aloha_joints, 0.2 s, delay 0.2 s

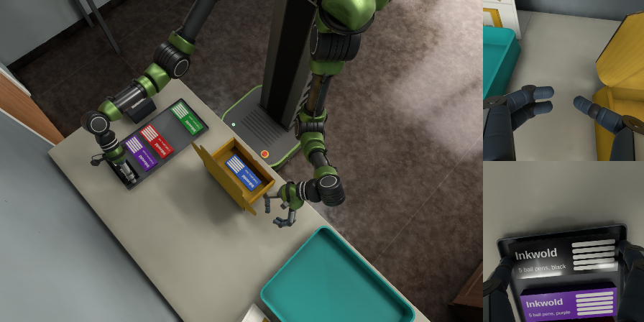R joints -4 49 49 38 -85 97, 770 -105 817, 14 -2 -99, -8 -100 1, 126, tips 0 -83 140, 12 84 140, -12 87 139. L joints 47 10 117 68 -114 62, 513 439 902, 72 -2 -69, -2 -100 1, 26, tips 0 22 130, 12 -21 130, -12 -22 130. Torso joints 498. Base. Camera 708 470 1943, -24 -22 -94, -72 70 2
[0.818, 0.181, 2.045, 1.179, -1.990, 1.085, 0.21, 0.000, 0.022, 0.130, 0.012, -0.021, 0.130, -0.012, -0.022, 0.130, -0.074, 0.864, 0.856, 0.665, -1.477, 1.694, 1.00, 0.000, -0.083, 0.140, 0.012, 0.084, 0.140, -0.012, 0.087, 0.139, 0.498, 0.000, 0.000, 0.000]

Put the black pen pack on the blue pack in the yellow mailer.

[0.817, 0.182, 2.045, 1.179, -1.991, 1.087, 0.21, 0.000, 0.022, 0.130, 0.012, -0.021, 0.131, -0.012, -0.022, 0.131, -0.086, 0.865, 0.834, 0.599, -1.466, 1.699, 1.00, 0.000, -0.073, 0.145, 0.012, 0.074, 0.145, -0.012, 0.075, 0.145, 0.497, 0.000, 0.000, 0.000]
